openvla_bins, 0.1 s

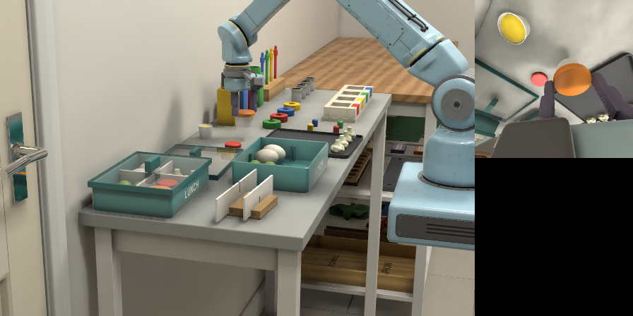R -1 -120 2003, -1 96 27, 73 -18 66, 53. Base. Camera 516, 0 -96 -28

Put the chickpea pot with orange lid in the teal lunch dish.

132 126 115 128 118 125 177 128 128 128
